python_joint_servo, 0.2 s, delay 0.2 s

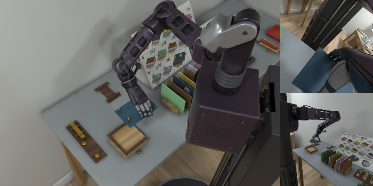R joints 90 53 -121 111 -60 66 77, 317 -177 956, -4 -2 -100, -81 58 2, 81, tips 13 -20 98, 18 96 101, 4 94 103, -11 94 101, -24 87 86. Torso joints 770. Base. Camera 141 518 1895, 16 -62 -77, -97 -25 0
arm.servo_j([1.565, 0.933, -2.115, 1.929, -1.047, 1.151, 1.348])
arm.gripper.move(0.081)
arm.move_thumb(0.013, -0.020, 0.098)
arm.move_index(0.018, 0.096, 0.101)
arm.move_middle(0.004, 0.094, 0.103)
arm.move_ring(-0.011, 0.094, 0.101)
arm.move_little(-0.024, 0.087, 0.086)
torso.move(0.770)
base.move(0.000, 0.000, 0.000)

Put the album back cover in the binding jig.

arm.servo_j([1.563, 0.945, -2.116, 1.924, -1.047, 1.155, 1.331])
arm.move_thumb(0.011, -0.015, 0.100)
arm.move_index(0.018, 0.091, 0.103)
arm.move_middle(0.004, 0.092, 0.103)
arm.move_ring(-0.010, 0.088, 0.103)
base.move(0.002, 0.029, 0.038)
